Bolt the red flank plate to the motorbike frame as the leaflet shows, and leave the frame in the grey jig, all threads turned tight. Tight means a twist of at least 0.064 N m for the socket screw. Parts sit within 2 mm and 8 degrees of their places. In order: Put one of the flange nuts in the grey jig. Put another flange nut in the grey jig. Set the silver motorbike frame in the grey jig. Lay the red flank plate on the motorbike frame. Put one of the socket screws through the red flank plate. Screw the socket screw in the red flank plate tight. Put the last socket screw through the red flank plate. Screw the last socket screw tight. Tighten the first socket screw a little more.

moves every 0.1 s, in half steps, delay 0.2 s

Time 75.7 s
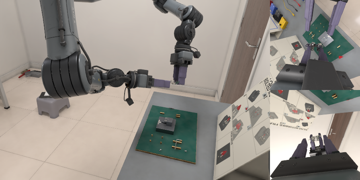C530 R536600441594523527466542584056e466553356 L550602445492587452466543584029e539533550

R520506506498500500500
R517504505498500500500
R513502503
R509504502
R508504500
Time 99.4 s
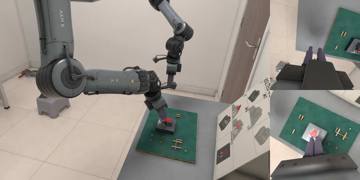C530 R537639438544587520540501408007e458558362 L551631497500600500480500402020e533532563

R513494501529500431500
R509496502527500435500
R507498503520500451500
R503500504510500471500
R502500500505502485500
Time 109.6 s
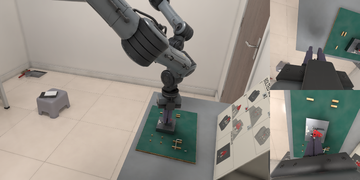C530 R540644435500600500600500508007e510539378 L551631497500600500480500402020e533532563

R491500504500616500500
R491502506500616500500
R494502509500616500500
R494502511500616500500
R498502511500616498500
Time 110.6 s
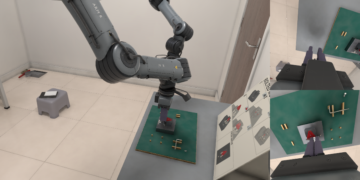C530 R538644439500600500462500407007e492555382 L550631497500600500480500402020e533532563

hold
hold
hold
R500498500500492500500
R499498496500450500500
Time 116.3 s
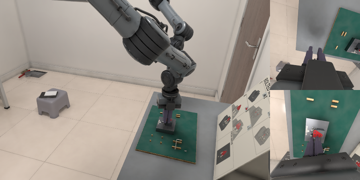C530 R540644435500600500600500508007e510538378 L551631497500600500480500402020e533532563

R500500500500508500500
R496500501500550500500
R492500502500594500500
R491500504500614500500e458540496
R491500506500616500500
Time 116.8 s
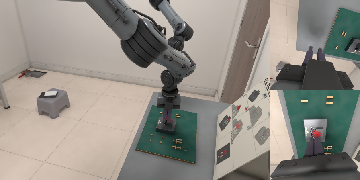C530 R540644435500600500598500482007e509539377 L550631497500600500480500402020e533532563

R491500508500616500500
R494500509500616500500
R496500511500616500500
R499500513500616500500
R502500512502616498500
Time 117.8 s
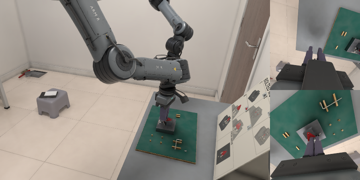C530 R538644440500600500445500417014e490557384 L550631497500600500480500402020e533532563

R497500495500450500500
R496500493500406500500
R500500488500386500500
R501500487500382502500
R502498489500384502500
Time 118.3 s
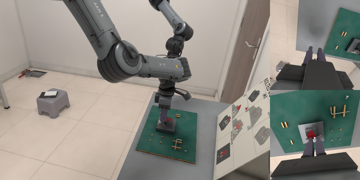C530 R537644439500600499490499401013e493554381 L551631497500600500480500402020e533532563

R504498491500384500500
R507500493500384500500
R509500494500384502500e532468495
R511500496500384502500
R509500496500392500488
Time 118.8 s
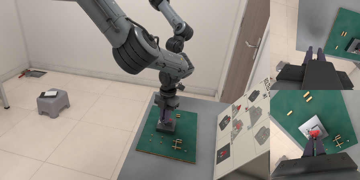C530 R539644436500600499585499447013e504544377 L550631497500600500480500402020e533532563

R506500499500434500500
R502500502500478500500
hold
hold
hold
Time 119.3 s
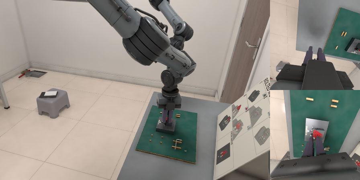C530 R540644435500600500600500508010e510538378 L550631497500600500480500402020e533532563

R500500500500508500500
R496500501500548500500
R490500502502594500500
R491500504502614500500
R491500506500616500500
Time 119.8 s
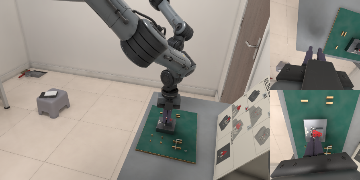C530 R540644435500600499598500482007e509539378 L551631497500600500480500402020e533532563

R491500508500616500500
R494500509502616500500e457538511
R496500511502616500500
R499500513500616500500
R502500512500616500500
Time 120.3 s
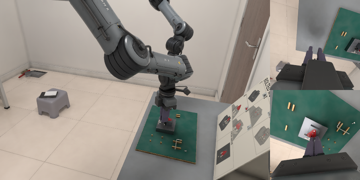C530 R538644437500600500527500404007e498549378 L551631497500600500480500402020e533532563

R502500512502608500510
R504500507502568500506
hold
R500500502500502500500
R498500500500492500500
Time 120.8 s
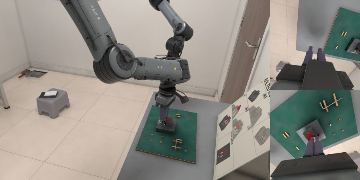C530 R538644439500600500445500417012e490556383 L550631497500600500480500402020e533532563

R497500496500450500500
R498500492500406500500
R501498487500386500500
R501498487500382500500e532470479
R502500489500384500500e531472483
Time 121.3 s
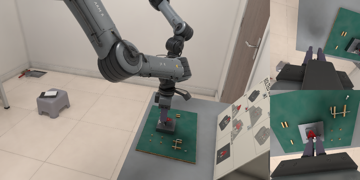C530 R538644439500600500489500401013e493554381 L551631497500600500480500402020e533532563

R504500491500384502500
R508500490500384502500
R509500494500384500500
R509500496500384500500
R510498498500392500500
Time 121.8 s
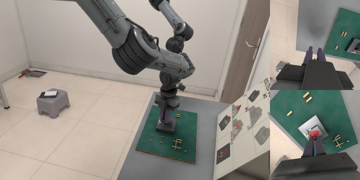C530 R539644436500600500585500447013e504544377 L551631497500600500480500402020e533532563

R508498498500432500500
hold
hold
hold
R500500500500500500488
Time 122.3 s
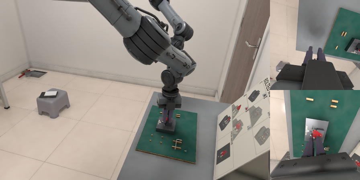C530 R540644435500600500600500508013e511538378 L550631497500600500480500402020e533532563

hold
R498502500
R500502500
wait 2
R500500500500508500500
R496500501500550500500
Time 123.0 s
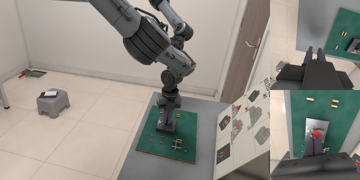C530 R540644435500600500600500508007e511538378 L550631497500600500480500402020e533532563

R492500502500594500500
R491500504500612500500e458540496
R491500506500616500500
R493500507502618500500
R494500509502616500500
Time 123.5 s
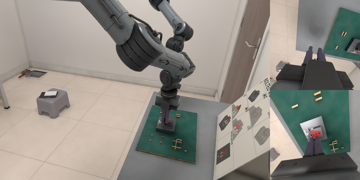C530 R539644436500600499587500451006e505543377 L550631497500600500480500402020e533532563

R496500511500616500500
R499500513500616500500
R502500512500616500500
R504500511500608500510
R504500507500568500506
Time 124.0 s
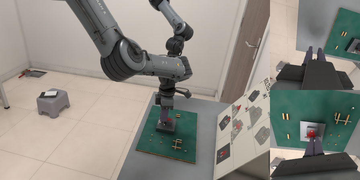C530 R537644438500600500494500400006e495553380 L551631497500600500480500402020e533532563

hold
hold
hold
hold
R500500498500492500500
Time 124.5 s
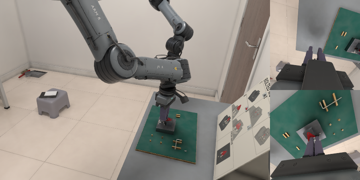C530 R538644440500600500445500417012e490556384 L551631497500600500480500402020e533532563

R497500495500450500500e508492490
R496500493500406500500
R500500490500388500500
R501500487500384500500
R502500489500384500500
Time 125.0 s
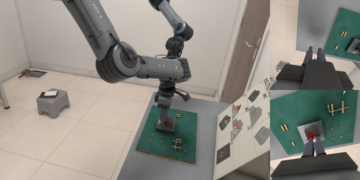C530 R537644439500600500479500402012e493554382 L550631497500600500480500402020e533532563

R504500491500384500500
R508500490500384500500
R509498492500384502500
R509498496500382502500
R510500498500392500488
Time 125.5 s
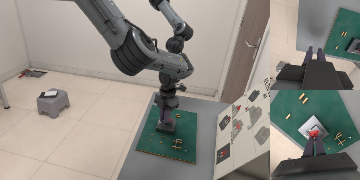C530 R539644436501600500578499438012e504544377 L551631497500600500480500402020e533532563

R506500499500434500500e515484503
R502500500500476500500
hold
hold
hold
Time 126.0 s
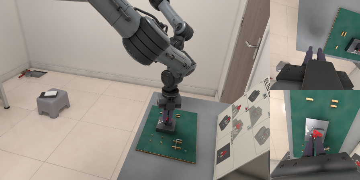C530 R540644435500600500600500508012e510538378 L551631497500600500480500402020e533532563

R500500500500510500500
R496500501500550500500
R491500504500594500500
R491500506502614500500
R491500508502616500500
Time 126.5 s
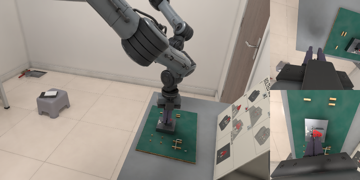C530 R540644435500600500600500492007e509539378 L550631497500600500480500402020e533532563

R494500509500616500500
R494500511500616500500
R499500513502616500500
R500500512502616500500e457538517
R502500512500618498500
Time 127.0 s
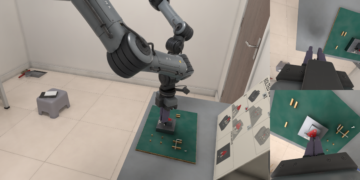C530 R537644437500600499538499407007e499549379 L550631497500600500480500402020e533532563

R504500511500608498510
R504500507500566500506
R503500504500524500500
hold
R498500498502490500500
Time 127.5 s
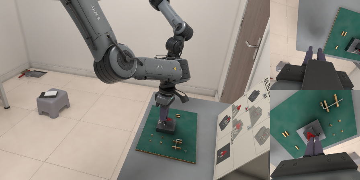C530 R538644440500600499446499416009e490557384 L550631497500600500480500402020e533532563

R497500495502448500500
R498500492500406500500
R500498490500388500500
R500498490500384500500
R502500489500382500500
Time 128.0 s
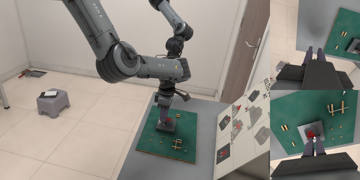C530 R538644439500600500479500402013e493554381 L550631497500600500480500402020e533532563

R506500489500384500500
R508500490500384500500e533468493
R509500494500384500500e533470499
R509500496500384502500
R510500498500392500500
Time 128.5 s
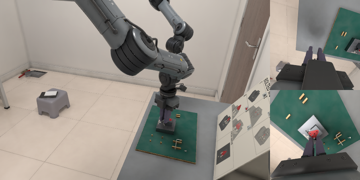C530 R539644436501600500578500438013e504544377 L551631497500600500480500402020e533532563

R508500498500432500500
hold
hold
R498498500500500500500
hold
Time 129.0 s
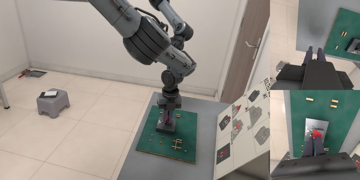C530 R541644435500600500600500508013e511538378 L551631497500600500480500402020e533532563

hold
R502500500500500500488
hold
R500502500
hold
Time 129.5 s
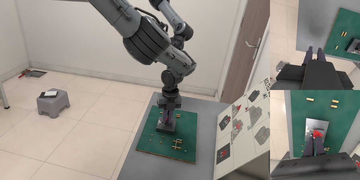C530 R541644435500600500600500508013e511538378 L551631497500600500480500402020e533532563

hold
hold
R500500500500510500500
R496500501500550500500
R490500502500594500500
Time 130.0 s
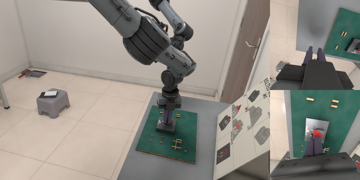C530 R540644435500600500600500505007e510538378 L551631497500600500480500402020e533532563

R491500504500612500500
R491500506500616500500
R492500510500618500500
R494500511500616500500e457540511
R496500511502616500500
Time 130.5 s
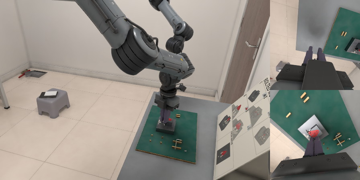C530 R538644436500600500566500425007e503545377 L550631497500600500480500402020e533532563

R499500513502616500500
R502500512500616500500
R504500511500608500510
R504500507500566500506
R503500504500522500500
